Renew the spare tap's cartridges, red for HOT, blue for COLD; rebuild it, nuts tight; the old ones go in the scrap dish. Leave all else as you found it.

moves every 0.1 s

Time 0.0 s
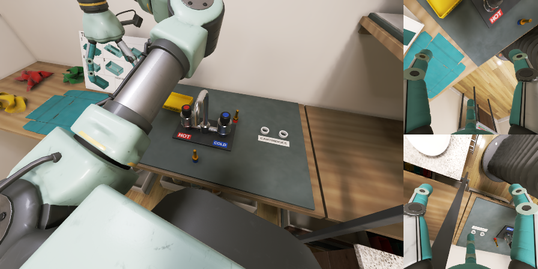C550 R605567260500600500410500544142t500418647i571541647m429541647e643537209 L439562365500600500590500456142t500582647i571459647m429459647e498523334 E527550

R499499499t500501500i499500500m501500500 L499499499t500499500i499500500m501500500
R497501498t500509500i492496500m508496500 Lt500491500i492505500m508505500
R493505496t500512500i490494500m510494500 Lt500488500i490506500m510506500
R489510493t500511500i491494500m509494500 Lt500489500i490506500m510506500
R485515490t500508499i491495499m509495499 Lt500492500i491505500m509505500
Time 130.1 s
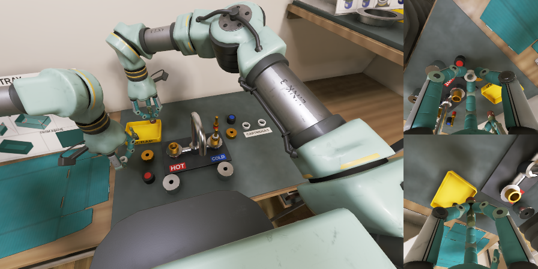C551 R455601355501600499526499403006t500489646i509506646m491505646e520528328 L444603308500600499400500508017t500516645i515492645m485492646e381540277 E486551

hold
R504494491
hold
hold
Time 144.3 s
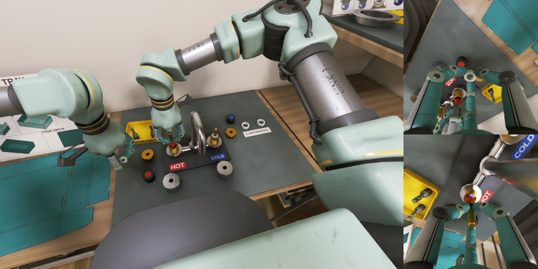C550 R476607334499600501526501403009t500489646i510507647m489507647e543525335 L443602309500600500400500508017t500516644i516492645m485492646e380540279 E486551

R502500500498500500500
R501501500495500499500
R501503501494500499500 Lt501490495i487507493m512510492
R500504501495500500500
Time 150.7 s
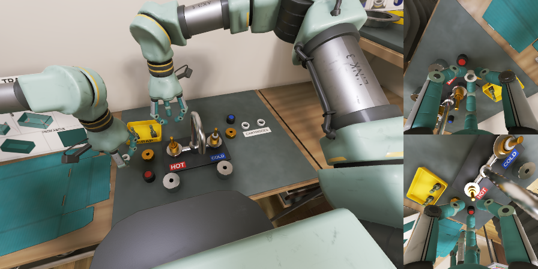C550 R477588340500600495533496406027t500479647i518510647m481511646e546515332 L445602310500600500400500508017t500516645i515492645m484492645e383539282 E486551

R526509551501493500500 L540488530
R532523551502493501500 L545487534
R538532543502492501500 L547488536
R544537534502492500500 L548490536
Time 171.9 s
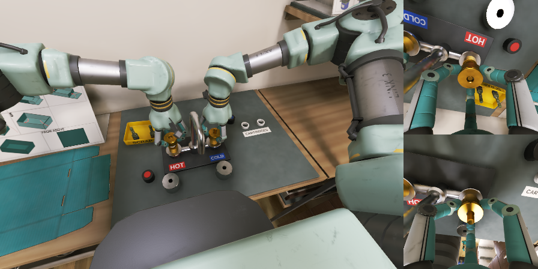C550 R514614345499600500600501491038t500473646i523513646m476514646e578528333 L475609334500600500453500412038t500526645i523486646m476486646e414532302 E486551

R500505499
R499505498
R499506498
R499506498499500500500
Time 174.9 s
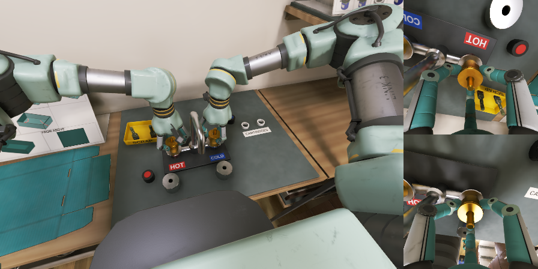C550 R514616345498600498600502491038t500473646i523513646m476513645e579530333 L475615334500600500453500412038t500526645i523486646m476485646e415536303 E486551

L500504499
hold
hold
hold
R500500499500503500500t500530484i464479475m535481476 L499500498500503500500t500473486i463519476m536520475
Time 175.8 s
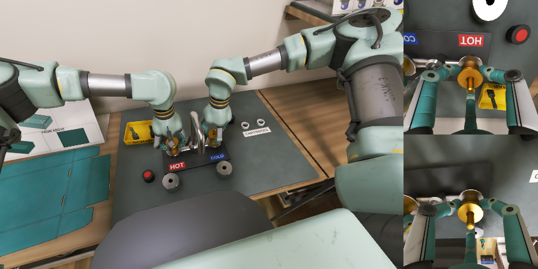C550 R514616345498600498590501457038t500473646i523513646m476514645e580531334 L475616334500600500425500434037t500525645i522485646m476486646e413541304 E486551

R500500499498564498500 L500500499500564500500
R500500499498564498500 L500500498500564500500
R500500499499564498500 L500500498500564500500e497526501
R500500499499564499500 L500500498500563500500
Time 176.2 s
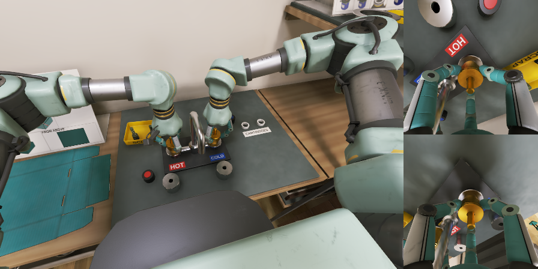C550 R514616345498600498538499408038t500474645i523514646m476514645e581534334 L475616334500600500400500501037t500525645i522485646m476486646e412548304 E486551

R500500499498564499500e502509501 L501500498500563500500
R500500499498564499500 L501500498500564500500
R500500499498565499500 L501500498500564500500
R500500499498565498500t500529485i463477473 L501500497500564500500e502526499
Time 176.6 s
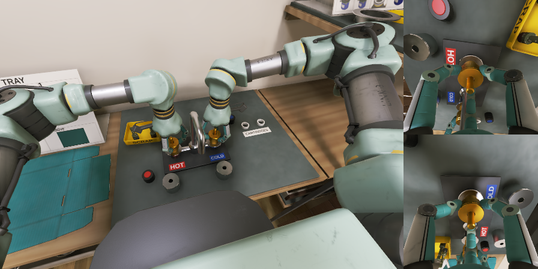C550 R514616345498600498466498406038t500474645i523514646m477515645e582537334 L475616334500600500427500568037t500526645i522486646m475486646e412555303 E486551

R500500499498565498500 L501500497500564500500t500472485i464521475m538519473
R500500499498564499500 L501500497500564500500
R500500499498564499500 L500500497499564500500
R500500499499561499500 L500500497499560500500e504524498
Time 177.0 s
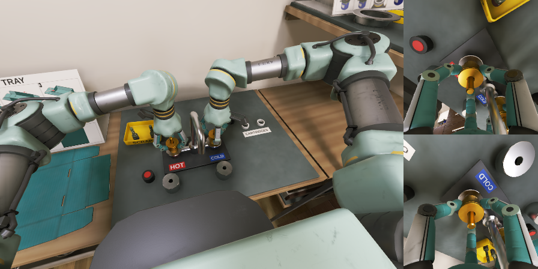C550 R514616345498600498416497446038t500474645i524513646m477515645e583541334 L475616334500600500483500599037t500526645i523486646m476486646e412563303 E486551

R500500499499544499500 L500500497499543500500
L500500497500523500500
hold
Ri461479473m535477475
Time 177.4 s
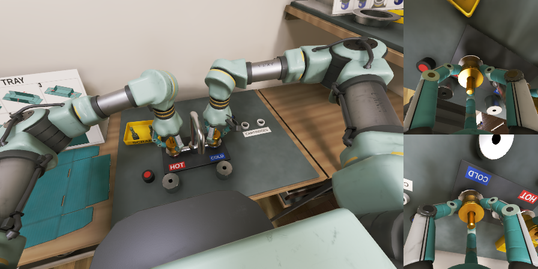C550 R514616345498600498401498490038t500474645i524513647m478515645e583543334 L475616334499600500530500596037t500526645i523487646m476486645e413567303 E486551

hold
hold
R499498499t500529486i461478472 L499498499500500500500
hold
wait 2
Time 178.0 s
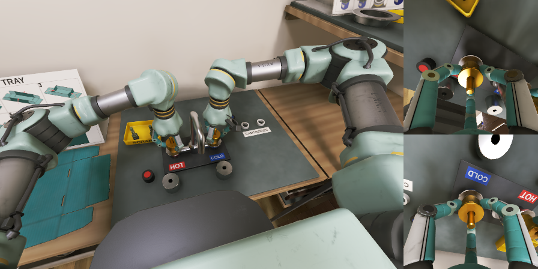C550 R514616345498600498401498490038t500474645i523514647m477515645e583543334 L475616334499600500530500595037t500526645i523487646m476486645e413567303 E486551

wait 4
Rt500521491i470484483m527483485 Lt500479490i472515485m529514484
Rt500506498i490495497m509495497 Lt500494498i491505497m509505497
Rt500499500i501500500m499500500 Lt500501500i501500500m499500500
Rt500498500i502501500m498501500 Lt500502500i502499500m499499500
Rt500497500i502501500m498501500 Lt500503500i502499500m498499500
Rt500496500i503502499m497502500 Lt500504500i504498500m497498500
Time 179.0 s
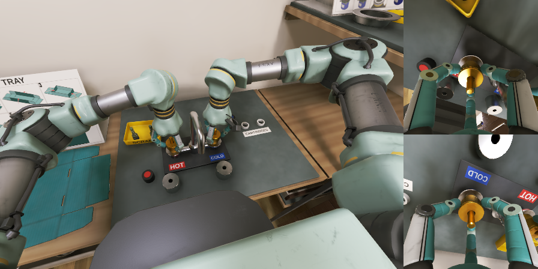C550 R514616345498600498401498490045t500470646i527515647m474516646e583543334 L475616334499600500530500595044t500530646i526485647m473485646e413566303 E486551

Rt500495500i505503499m496502500 Lt500505500i504497500m496497500
Ri503502499 Lm497498500
Rt500498501 L500499498t500502501i502499500
Rm499500501
R500499498500496500500 L500499498500496500500
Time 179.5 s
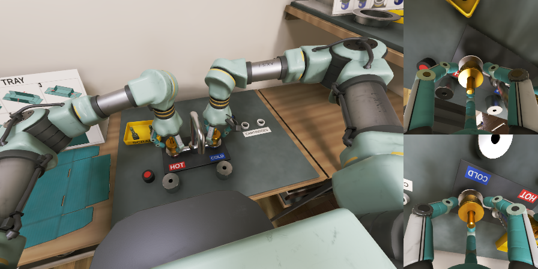C550 R514616345498600498401497490053t500465646i530517646m471518646e583543334 L475616334499600500530500595053t500534646i529483647m470482646e413567303 E486551

R500500498501478500500m499499500 L500500498500480499500
R500500499501458501500 L500500497500463499500
R499499499501444501500 L499499497500450500500
R499498499501438502500 L499498497500446500500
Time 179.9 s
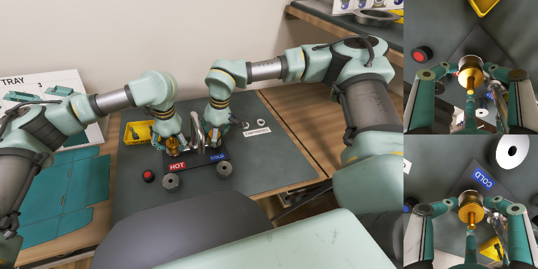C550 R514616345498600498407497462053t500465647i530517646m470517646e583541334 L475616334500600500505500600053t500534647i530483647m470482646e412563303 E486551

R499498498502437502500 L499498498500444500500e500484502
R499498498502437502500 L499498499500444500500
R499498498502437501500 L499498499500444500500
R499498499502437501500e494487500 L499498499500444500500
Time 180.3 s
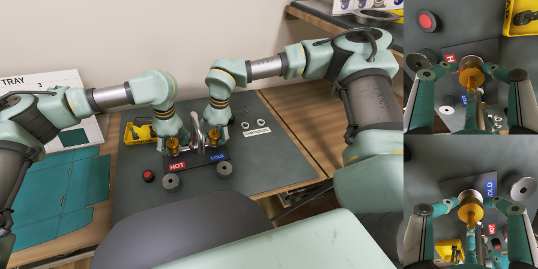C550 R514616345497600498456497410053t500465647i530517646m470517646e582538334 L475616334500600500443500582053t500534647i530483647m470482646e412557303 E486551

R499498499502437501500 L499498499500444500500
R499498499502436502500 L499498499500445500500
R499498498502436502500 L500498499500445500500
R500498498502436502500 L500498499500444500500
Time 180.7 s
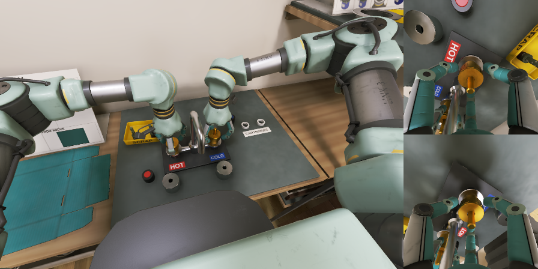C550 R514616345498600498537499407053t500465647i530517646m470517646e581534334 L475616334500600500403500524053t500534647i530483647m470482646e412549304 E486551

R500498498502437501500 L500498499500444500500
R500498498501442501500 L499498499501448500500e502485500
R499498498501459501500 L499498499501464500500
hold
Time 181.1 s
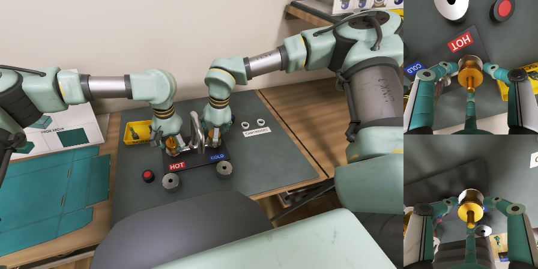C550 R514616345498600498584501446053t500465647i530517646m470517646e580532334 L475616334500600500405500469053t500534647i530483647m470482646e413543304 E486551

hold
hold
hold
Rt500505500i496498500m504498500 Lt500494500i496503500m504502501
hold
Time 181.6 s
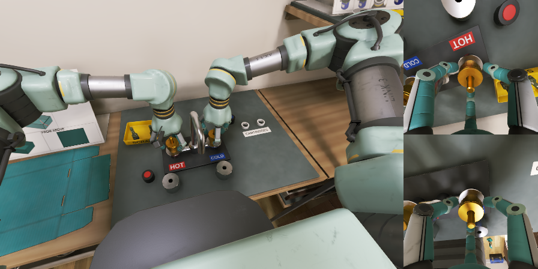C550 R514616345498600498590501456053t500466647i530517646m470517646e580532334 L475616334500600500408500460053t500534647i530483647m470482646e413543304 E486551

Rt500505500i496498500 Lt500494500i495502500m504502500
Rt500505500i496498500m504498500 Lt500494500i495502500m505503500
Rt500505500i496498500 Lt500499500i499500500m505503500
Rt500500499i501500500m504498501 Lt500498499i498501499m501501499
Rt500508497i491494497m508495497 Lt500486494i482510492m517510492
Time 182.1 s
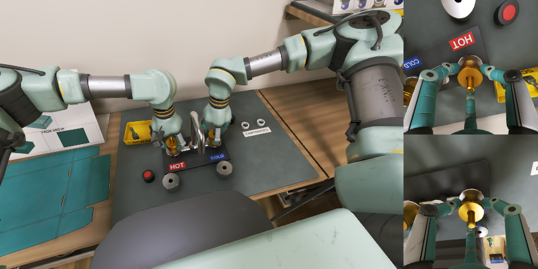C550 R514616345498600498589501455043t500471647i526515647m475515647e580532334 L475616334500600500408500461043t500528647i526485647m474485647e413543304 E486551

Rt500520491i476486488m523487488 Lt500476489i471517484m527516484
Rt500531485i464479477m534480477 Lt500476489i471517484m528516484
Rt500532483i462479474m535479475 Lt500474488i469518481m531518482
R500498499500505500500 L500498498500504500500t500472485i466520477m533520478
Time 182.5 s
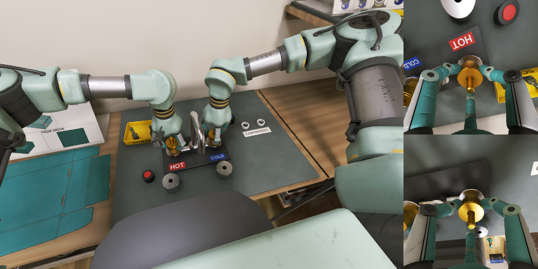C550 R514616344498600498590501455039t500474646i524514646m477513646e580532333 L475616334500600500408500461038t500526646i524486646m476485646e413543304 E486551

R500498499500522499500 L500498498500522500500
R500498498499542499500i464478475 L500498498500542500500
R500498498499556498500m536480475 L500498498500557500500i467521478
R500498498498562499500e501506501 L500498499500562500500t500471484i466522476m536519476
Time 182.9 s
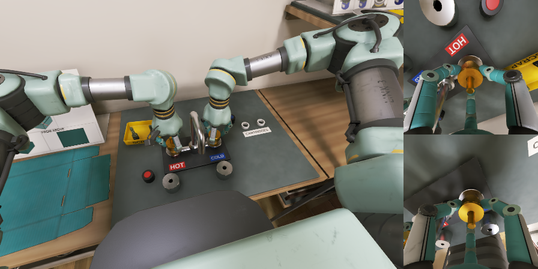C550 R514616345498600498567500426038t500474646i524515646m476513646e581533333 L475616334500600500400500497038t500525646i523485646m475487646e412547303 E486551

R500498498498563498500 L500498498500563500500t500470484i465523475m538520475
R500498498498564499500 L500498498500563500500e499528499
R500498498498564498500 L500498498500563500500t500472485i468521478m534518478
R500498498498564498500 L500498498500564500500t500469484i465523475m537520475
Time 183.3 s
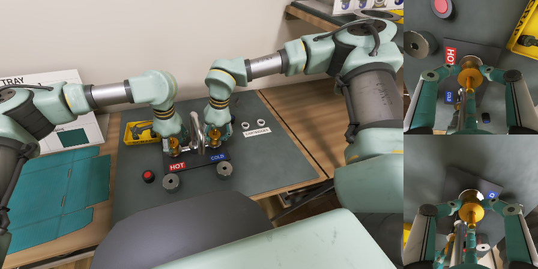C550 R514616344497600498500498400038t500474646i524515646m477514646e581535333 L475616334500600500424500565038t500525646i523486646m475486646e412555303 E486551

R500498497498564498500 L500498497500564500500
R500498497498563498500 L500498497500564500500
R500498497498563499500 L500498497499563500500t500469483
R499498497498563499500 L500498497499563500500e504525498
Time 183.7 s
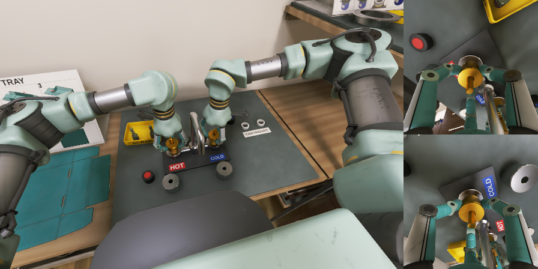C550 R514617344498600499433498426038t500474646i524515646m477514646e582539334 L475617334500600500488500599038t500526646i523486646m475487646e412562302 E486551

R499498497498564499500 L499498497499563500500
R499498497497564498500 L499498497500564500500
R499498497497564499500 L499498497500564500500
R498498497498559499500t500529485i464477474 L499498497500559500500
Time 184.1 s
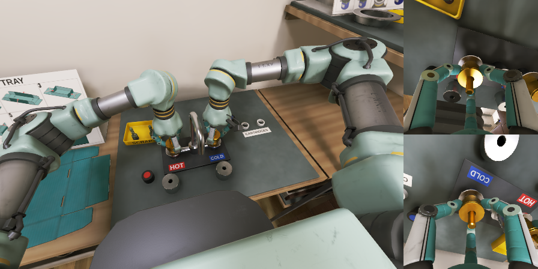C550 R514616344498600499400498491038t500474645i524515646m477514646e583543334 L475616334500600500558500582038t500526646i523486646m475487646e413570302 E486551

R498498497498541499500 L498498497500541500500e505517498
Re497502501 L498498497500522500500t500469483m538519475
R498498498499507500500
hold
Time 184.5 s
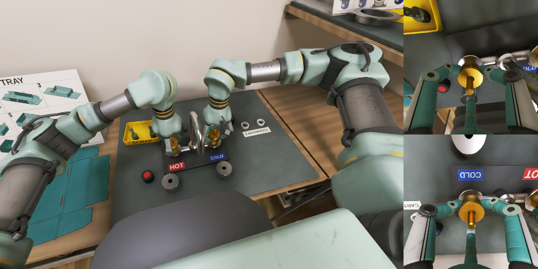C550 R514616344498600498404499527038t500474646i524514646m477514645e583545334 L475616334500600500583500556038t500526646i523486646m476486646e414573301 E486551

hold
L499499498500500500500
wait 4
L499499498500500500500
hold
hold
